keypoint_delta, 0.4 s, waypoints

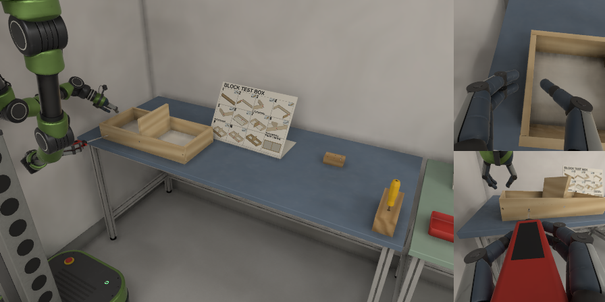R -715 838 1501, 69 10 71, 72 -14 -68, 35, tips 0 -26 144, 12 26 146, -12 26 146. L -613 780 1780, 30 75 59, 88 2 -48, 34, tips 0 26 145, 12 -25 147, -12 -25 147. Base. Camera 905, 0 50 86, 100 1 0

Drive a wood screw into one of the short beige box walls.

R483525516464491517452486552t500540479i500466485m500466487 L501499501503502495495502500t500500500i500501500m500500500 B500500500
